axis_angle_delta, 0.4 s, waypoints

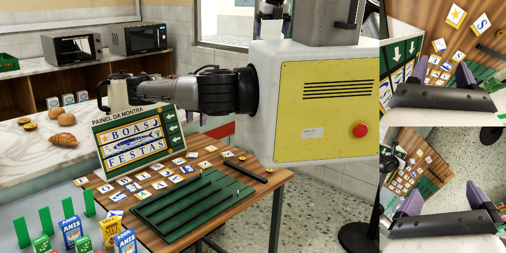R 507 -59 543, 20 0 -98, 0 -100 0, 94. L 594 217 165, -1 0 -100, -68 -73 1, 60. Base. Camera -724 388 697, 92 -10 -39, -12 -99 -2

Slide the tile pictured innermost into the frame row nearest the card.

right position: 0.0 0.0 0.1
left position: 3.5 -7.0 -12.6; rotation: 0.00 -0.01 -1.00 16.2
base: 0.0 0.0 0.0
